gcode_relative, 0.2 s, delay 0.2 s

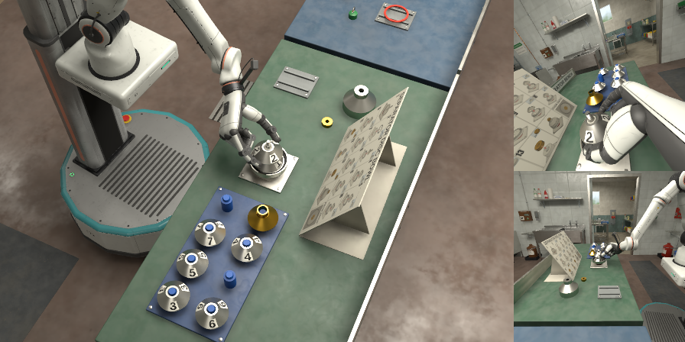R 687 -46 91, 80 1 -59, 2 -100 1, 55, tips 22 13 176, 21 117 178, 9 63 92, -14 60 82, -31 59 75. Base. Camera 1323 -981 1671, -32 45 -83, 83 55 -2

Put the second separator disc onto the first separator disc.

G91 G1 X0.2 Y-0.4 Z-4.0 A0.0 B0.0 C0.0 S40.4
